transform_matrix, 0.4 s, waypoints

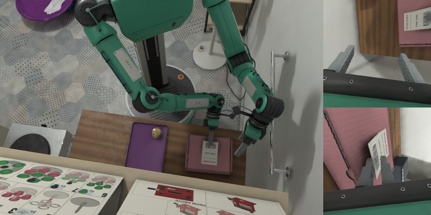R 619 72 102, 76 -41 -50, 44 -23 87, 14. L 728 115 369, 30 -49 -82, -58 59 -57, 86. Base. Camera 870 -200 1380, -37 8 -92, 36 93 -6
right matrix: 0.473 0.440 0.763 0.619 0.881 -0.233 -0.411 0.072 -0.003 0.867 -0.498 0.102; gripper: 0.014
left matrix: -0.758 -0.581 0.297 0.728 -0.643 0.586 -0.493 0.115 0.112 -0.565 -0.817 0.369; gripper: 0.086
base: 0.000 0.000 0.000

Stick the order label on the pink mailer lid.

right matrix: 0.472 0.442 0.762 0.605 0.882 -0.235 -0.409 0.077 -0.002 0.865 -0.501 0.112; gripper: 0.015
left matrix: -0.756 -0.583 0.298 0.727 -0.645 0.585 -0.491 0.114 0.112 -0.564 -0.818 0.369
